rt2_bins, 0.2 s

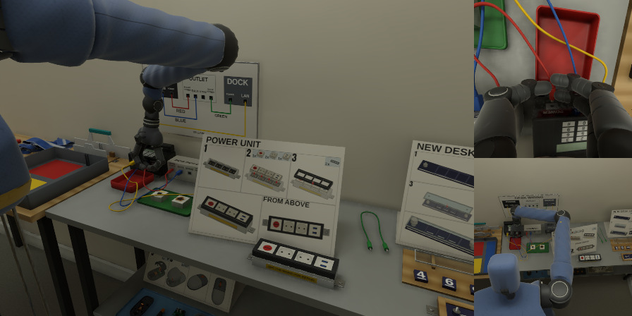R 762 88 43, -15 11 -98, 3 99 11, 0, tips 0 -14 158, 15 5 160, -15 13 160. Base. Camera -187 -763 593, 83 40 -38, 43 -90 0

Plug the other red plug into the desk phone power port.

0 128 128 128 128 134 128 255 128 129 128 128 127 127 128 127 128 128 128 128
